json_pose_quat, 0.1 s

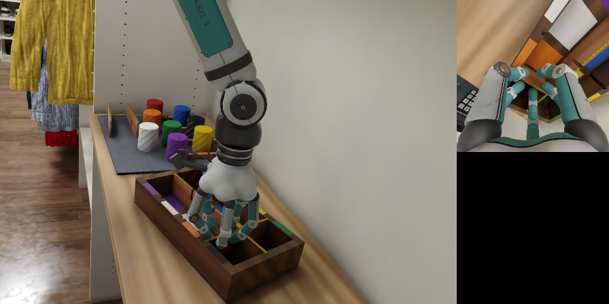R 580 -203 68, 0 -2 -100, 100 8 0, 34, tips 0 -25 146, 23 -7 146, 14 22 146, -14 19 147, -23 -7 147. Base. Camera 358 -755 503, 32 85 -42, 95 -28 16
{"arm": {"position": [0.580, -0.203, 0.068], "rotation": [0.008, 0.678, 0.735, -0.006], "gripper": 0.034, "thumb": [0.000, -0.025, 0.146], "index": [0.023, -0.007, 0.146], "middle": [0.014, 0.022, 0.146], "ring": [-0.014, 0.019, 0.147], "little": [-0.023, -0.007, 0.147]}, "base": [0.000, 0.000, 0.000]}

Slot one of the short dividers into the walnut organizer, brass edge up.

{"arm": {"position": [0.580, -0.203, 0.071], "rotation": [0.009, 0.678, 0.735, -0.007], "gripper": 0.041, "thumb": [0.000, -0.031, 0.148], "middle": [0.017, 0.026, 0.148]}}
